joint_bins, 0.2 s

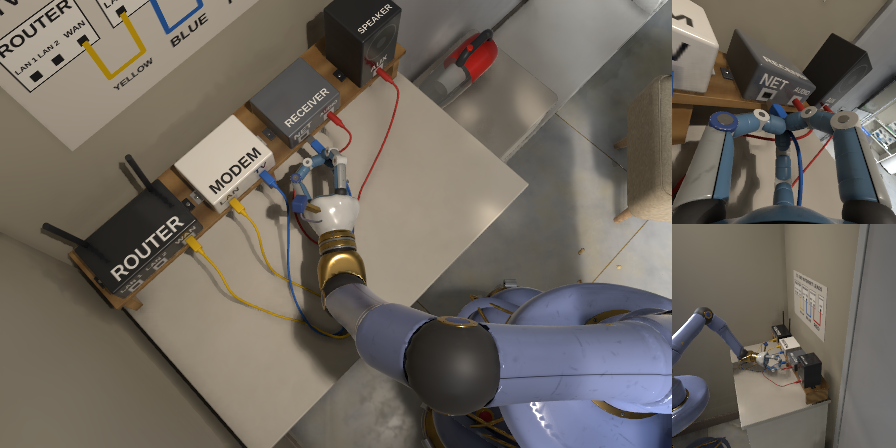R joints -36 63 -23 104 82 -65 76, 630 -66 103, 63 -78 -5, -78 -63 7, 2, tips 0 -7 129, 9 4 133, -10 4 133. Torso joints 478. Camera 408 256 996, 15 -24 -96, -86 -51 -1

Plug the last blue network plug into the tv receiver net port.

126 126 129 134 128 126 131 0 128 127 129 130 129 130 126 129 130 128
